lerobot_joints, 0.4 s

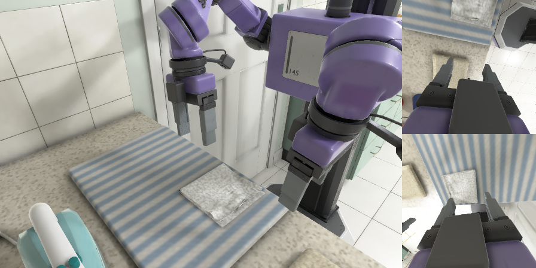R joints 130 3 45 65 -5 -82 61, 589 -7 157, 7 17 -98, 0 -98 -17, 70. L joints 128 39 54 81 -22 -99 -28, 566 224 151, -1 -14 -99, -100 0 1, 70. Torso joints 635. Camera 887 349 459, -55 -63 -55, -74 67 -3
{"right_j1.pos": 130.4, "right_j2.pos": 2.6, "right_j3.pos": 44.7, "right_j4.pos": 64.6, "right_j5.pos": -5.5, "right_j6.pos": -82.3, "right_j7.pos": 61.3, "right_grip.pos": 75, "left_j1.pos": 128.4, "left_j2.pos": 38.6, "left_j3.pos": 53.9, "left_j4.pos": 81.1, "left_j5.pos": -22.4, "left_j6.pos": -98.5, "left_j7.pos": -28.4, "left_grip.pos": 75, "t1.pos": 635.1}

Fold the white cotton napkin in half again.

{"done": true}
